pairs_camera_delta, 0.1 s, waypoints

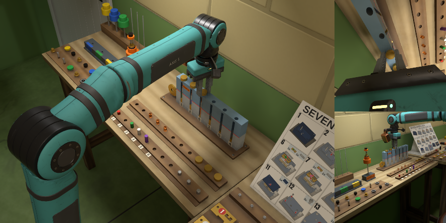R 121 -70 1141, 1 72 70, -88 34 -33, 24. Camera 885, -1 -72 -70

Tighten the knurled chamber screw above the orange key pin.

position x=+0 y=+0 z=+0 rotation rx=-0.1 ry=-0.9 rz=-0.9 grip=+10
